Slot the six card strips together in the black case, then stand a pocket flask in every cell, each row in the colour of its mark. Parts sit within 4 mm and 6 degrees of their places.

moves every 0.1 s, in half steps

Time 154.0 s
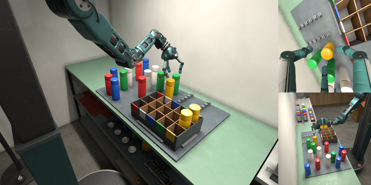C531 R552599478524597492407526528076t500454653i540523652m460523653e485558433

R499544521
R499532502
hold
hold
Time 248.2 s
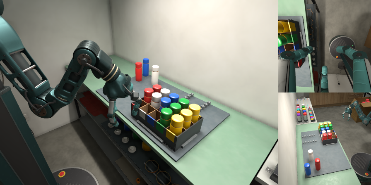C531 R481589364505600501401505484075t500454652i540523652m460523652e417580369

B477500500
hold
B499500504
B501500510
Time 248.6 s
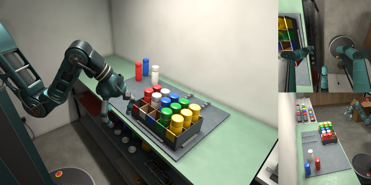C531 R478590365505600501401505484075t500454652i540523652m460523652e411580369

B500500518
B500500526
B500500534
B500500541
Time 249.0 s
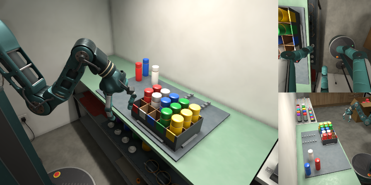C531 R478590374505600501403505476075t500454652i540523652m460523652e412579373

B500500547
R504502502 B500500552
B500500559
R499500502500498500500 B500500564
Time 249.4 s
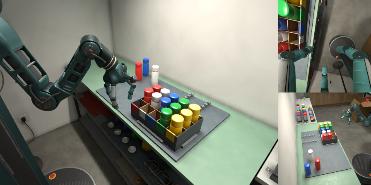C531 R478590392504600502408505461075t500454652i540523652m460523652e412579380

R497498501 B500500570
B500500574
R500500500 B500500578
B500500582
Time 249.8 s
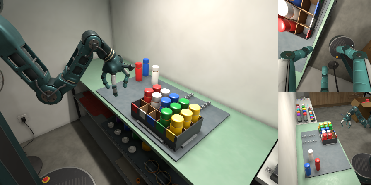C531 R471590416504600503419505442075t500454652i540523652m460523652e410579390

B500500585
B500500587
B500500588
B500500590
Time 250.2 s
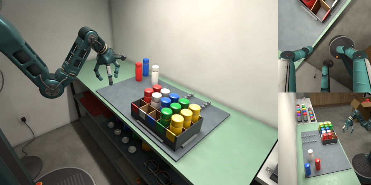C531 R458590441503600504435505424075t500454652i540523652m460523652e405579401

B500500590
B500500590
B500500589
B500500588
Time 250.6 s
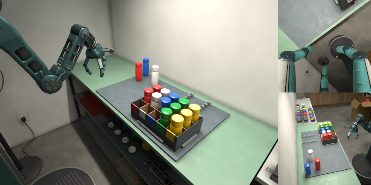C531 R439590463502600504457505410075t500454652i540523652m460523652e398579410

B500500585
B500500582
B500500578
B500500575
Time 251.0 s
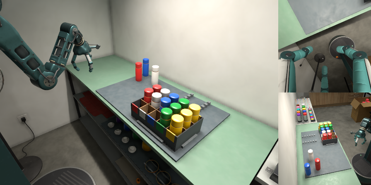C531 R417590478501600505479505402075t500454652i540523652m460523652e389579418

B500500569
B500500564
B500500558
B500500553
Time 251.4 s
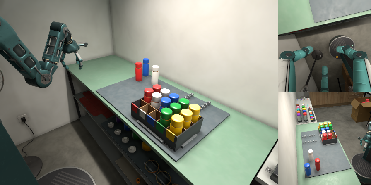C531 R398590486500600505496505400075t500454652i540523652m460523652e381579422

B500500546
B500500539
B500500532
R503500499 B500500525
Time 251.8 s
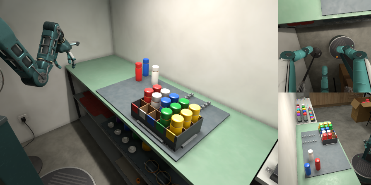C531 R386590489500600505507505400075t500454652i540523652m460523652e375579423

B500500518
R503500499500502500500 B500500509
B502500503
B510500500
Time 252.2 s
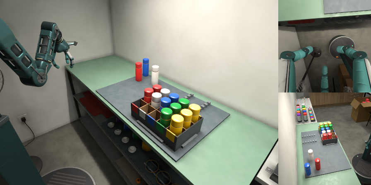C531 R383590490500600505509505400075t500454652i540523652m460523652e374580424

B522500499
B535500499
B546500499
B555500500
